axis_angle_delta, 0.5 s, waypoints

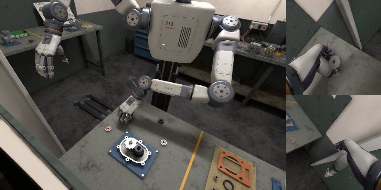R 389 -489 271, 0 0 -100, 100 0 0, 96, tips 15 -12 123, 21 106 124, 4 106 125, -13 107 122, -28 104 102. L 375 -189 14, 0 0 -100, -76 65 0, 51, tips 15 -16 124, 21 -82 125, 4 -82 125, -12 -78 122, -27 -79 109. Base. Camera 843 -54 607, -74 -9 -66, -18 98 7

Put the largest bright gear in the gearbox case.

right position: 0.0 0.0 0.0
left position: 0.3 0.1 1.5; rotation: 0.67 0.43 0.60 0.1; gripper: 3.7; thumb: 0.2 -1.9 -0.3; index: 0.0 1.3 -0.1; middle: 0.0 0.8 -0.1; ring: 0.0 0.2 0.0; little: 0.0 0.1 0.0
base: 0.0 0.0 0.0
